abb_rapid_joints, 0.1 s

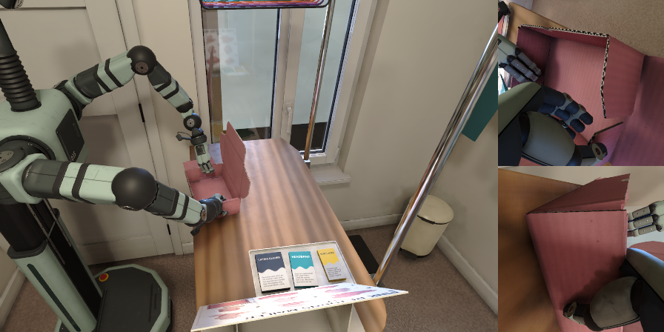R joints 98 24 29 86 -22 -8 -128, 559 -69 886, 54 18 -82, -18 98 9, 5, tips 8 31 104, 18 48 105, 4 49 105, -11 50 102. L joints 120 -5 -12 97 -38 -6 -92, 523 154 924, 33 21 -92, 6 97 24, 23, tips 13 -21 104, 18 -56 105, 4 -58 105, -10 -58 102. Torso joints 808. Base. Camera 491 -814 1661, 17 78 -60, 98 -20 1
T_ROB_R: MoveAbsJ [97.6,23.9,28.8,85.6,-21.6,-8.4,-127.9], vmax, fine, tool0;
T_ROB_R: g_MoveTo 5.0;
T_ROB_R: Set_thumb [8.1,31.0,104.3];
T_ROB_R: Set_index [17.5,48.3,104.8];
T_ROB_R: Set_middle [3.6,49.0,105.0];
T_ROB_R: Set_ring [-10.8,49.6,101.9];
T_ROB_L: MoveAbsJ [119.8,-5.1,-12.2,96.7,-37.9,-5.9,-91.5], vmax, fine, tool0;
T_ROB_L: g_MoveTo 23.3;
T_ROB_L: Set_thumb [12.6,-21.2,104.4];
T_ROB_L: Set_index [17.8,-56.2,104.9];
T_ROB_L: Set_middle [3.5,-58.0,104.9];
T_ROB_L: Set_ring [-10.2,-57.9,102.4];
Set_torso [808.3];
Set_base [0.0,0.0,0.0];

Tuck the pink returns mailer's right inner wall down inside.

T_ROB_R: MoveAbsJ [96.9,23.9,28.7,85.2,-22.0,-8.3,-128.4], vmax, fine, tool0;
T_ROB_R: g_MoveTo 0.0;
T_ROB_R: Set_thumb [10.6,43.3,100.3];
T_ROB_R: Set_index [16.8,43.3,102.7];
T_ROB_R: Set_middle [3.7,45.2,103.3];
T_ROB_R: Set_ring [-10.3,47.9,101.8];
T_ROB_L: MoveAbsJ [115.5,-4.2,-12.2,92.6,-37.5,-5.7,-91.6], vmax, fine, tool0;
T_ROB_L: g_MoveTo 18.0;
T_ROB_L: Set_thumb [12.6,-25.1,103.8];
T_ROB_L: Set_index [17.9,-54.5,104.9];
T_ROB_L: Set_middle [3.5,-55.9,104.9];
T_ROB_L: Set_ring [-10.3,-54.8,102.4];
Set_base [0.0,-0.1,0.0];
